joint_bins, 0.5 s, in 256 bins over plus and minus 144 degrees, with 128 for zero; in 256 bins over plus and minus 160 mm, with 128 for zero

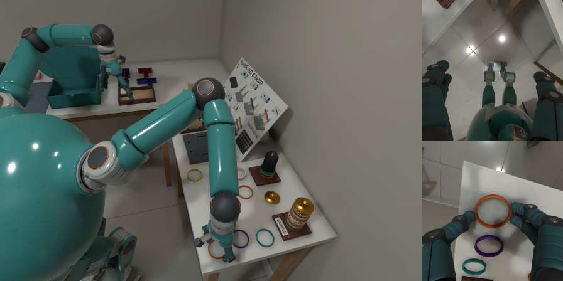R joints 147 58 103 127 76 59 -29, 124 -559 17, 1 0 -100, 50 87 0, 55, tips 0 -36 146, 12 35 146, -12 35 147. L joints 135 60 -71 107 -66 99 -9, 439 80 190, 0 0 -100, 0 -100 0, 126, tips 0 75 145, 12 -74 147, -12 -74 147. Torso joints 341. Base. Camera -178 -639 758, 67 29 -69, 45 -89 6

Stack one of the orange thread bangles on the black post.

129 124 125 127 124 132 131 80 128 128 128 128 128 128 128 127 128 128 128 128 128 128 128 128 255 128 128 128 128 128 128 128 128 128 128 128 128 128
